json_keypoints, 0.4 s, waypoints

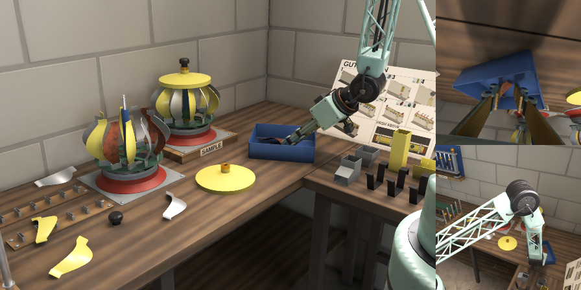R 703 -533 826, 71 1 -70, -1 100 0, 34. Base. Camera -42 624 1371, 64 -67 -38, -73 -69 -1
{"arm": {"points": [617.6, -534.0, 910.0, 703.4, -559.6, 825.7, 702.7, -505.9, 825.8]}, "base": [0.0, 0.0, 0.000]}

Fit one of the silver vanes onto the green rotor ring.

{"arm": {"points": [614.3, -533.5, 914.3, 699.8, -559.3, 829.8, 699.1, -505.5, 829.8]}}
